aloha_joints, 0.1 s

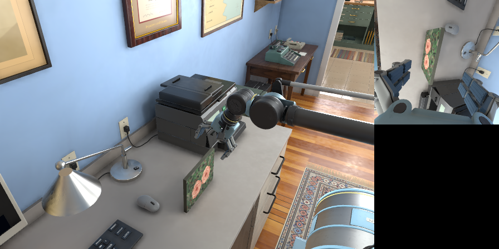R joints 96 2 94 2 65 85, 194 -659 301, -1 -42 -91, -2 -91 42, 120. Camera 1002 -269 961, -72 -45 -53, -52 85 -1
[1.669, 0.031, 1.645, 0.039, 1.137, 1.490, 1.00]

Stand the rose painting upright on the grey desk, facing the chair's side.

[1.670, -0.002, 1.646, 0.039, 1.085, 1.485, 1.00]
